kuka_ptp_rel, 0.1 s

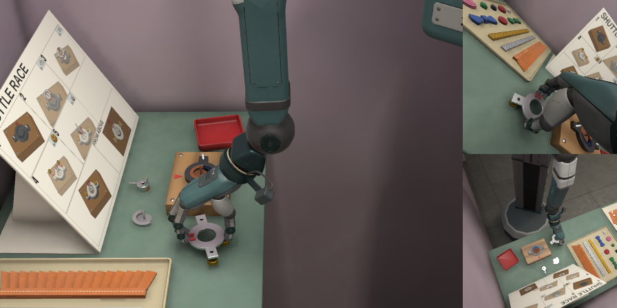R joints -38 91 91 -40 0, 425 301 30, 0 0 -100, 79 61 0, 57, tips 15 9 125, 24 81 126, 6 81 126. Torso joints 937. Base. Camera -212 913 861, 54 -59 -60, -75 -65 -4

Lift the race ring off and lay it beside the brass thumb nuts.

PTP_REL {A1 0.04, A2 0.44, A3 -0.54, A4 0.11, A5 -0.03}
GRIP(42.3)
SET_thumb({thumb_x -0.5, thumb_y -2.1, thumb_z 0.1})
SET_index({index_x 0.4, index_y 1.2, index_z -0.2})
SET_middle({middle_x 0.0, middle_y 1.1, middle_z -0.2})
